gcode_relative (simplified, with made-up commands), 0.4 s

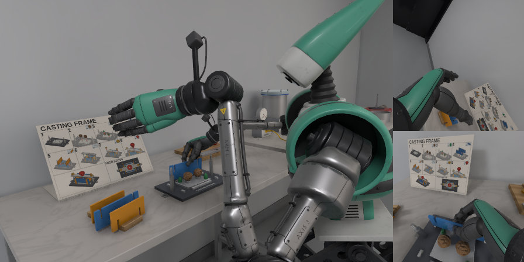R 527 -221 85, 30 55 -78, 86 -50 -2, 2, tips 15 36 124, 23 53 125, 6 53 126, -11 43 56, -22 42 51. L 465 253 373, 68 -70 -23, -69 -71 14, 96, tips 15 12 123, 21 -106 124, 4 -106 125, -13 -107 122, -28 -104 102. Base. Camera 156 823 455, 29 -93 -21, -96 -29 -4

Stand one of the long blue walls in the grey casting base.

T1 G91 G1 X3.9 Y-3.2 Z-6.3 A-1.3 B0.6 C-1.0 S0.0
